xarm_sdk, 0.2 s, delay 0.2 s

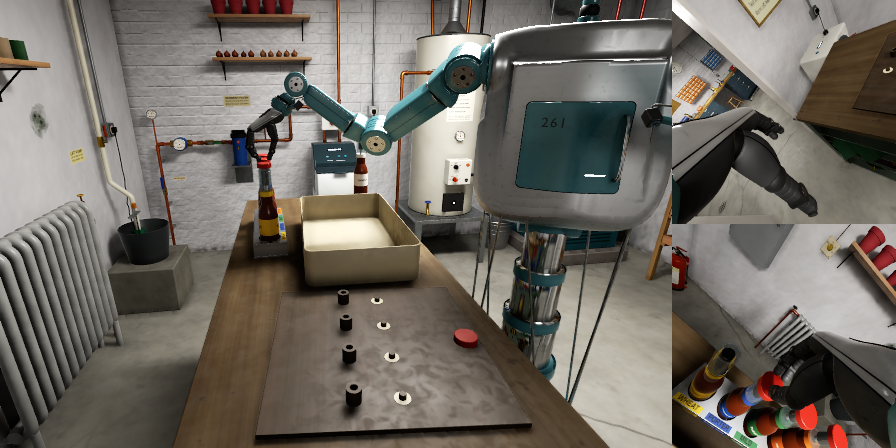R 118 -776 269, 0 0 -100, 52 -86 0, 15, tips 15 32 124, 23 62 125, 6 62 125. L 436 129 260, 0 0 -100, -100 0 0, 96, tips 15 12 123, 21 -106 124, 4 -106 125. Base. Camera 1066 -166 453, -87 -35 -34, -37 93 -1
right.set_servo_cartesian([117.6, -775.6, 269.0, -180.0, -0.1, 31.2])
right.set_gripper_position(133)
right.move_thumb(15.5, 32.2, 123.5)
right.move_index(23.4, 62.0, 125.1)
right.move_middle(6.0, 62.5, 125.0)
left.set_servo_cartesian([436.3, 129.3, 259.9, 180.0, 0.0, -90.0])
left.set_gripper_position(850)
left.move_thumb(15.2, 12.0, 123.1)
left.move_index(21.2, -105.7, 124.2)
left.move_middle(4.1, -106.2, 125.3)
base.move(0.0, 0.0, 0.0)

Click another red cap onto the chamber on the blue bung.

right.set_servo_cartesian([117.6, -775.5, 255.5, -179.9, -0.1, 31.2])
right.set_gripper_position(89)
right.move_thumb(15.6, 31.0, 124.2)
right.move_index(23.5, 62.7, 124.9)
right.move_middle(6.0, 62.7, 124.7)
left.set_servo_cartesian([436.4, 129.3, 260.0, 180.0, 0.0, -90.0])
